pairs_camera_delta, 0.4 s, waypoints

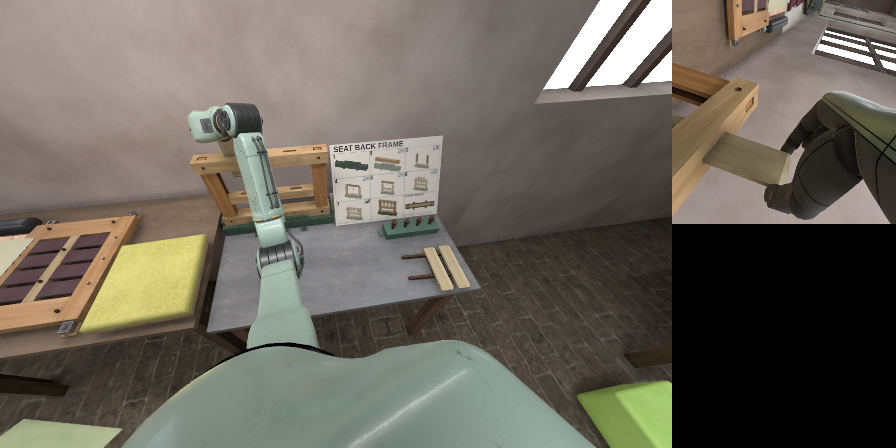R -366 -294 710, -15 -41 90, -99 14 -10, 25, tips 18 26 148, 19 86 150, 8 54 76, -13 52 68. Base. Head -40 50. Camera 833, 0 -64 -77

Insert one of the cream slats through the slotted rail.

position x=+1 y=+24 z=+31 rotation rx=-0.3 ry=+0.3 rz=-0.3 grip=-15 thumb thumb_x=+3 thumb_y=+25 thumb_z=-6 index index_x=+4 index_y=-26 index_z=-7 middle middle_x=+0 middle_y=+0 middle_z=+0 ring ring_x=+0 ring_y=+0 ring_z=+0 | base forward=+0 left=+0 turn_left=+0.0 | head pan=+0.1 tilt=+0.0
